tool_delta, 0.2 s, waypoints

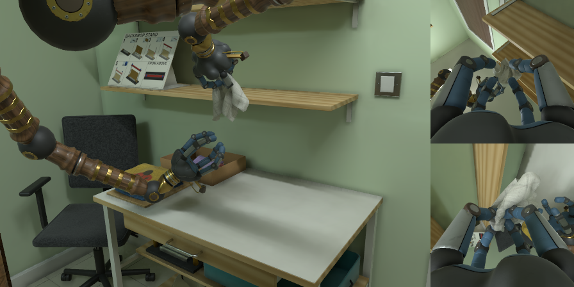R 19 137 1236, 27 58 77, -80 58 -15, 12, tips 0 -18 175, 13 -1 174, 1 14 173, -12 -1 173. L -14 356 1240, 80 -59 9, 33 57 76, 48, tips 0 34 179, 34 0 179, 0 -33 179, -34 0 179. Base. Camera 617, -1 28 96, 100 4 0

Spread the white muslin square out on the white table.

R500500500501502501488t500516491i479501486m499479486r520502487 L506503524505493500501t500500500i500500500m500499500r500500500 B501501500
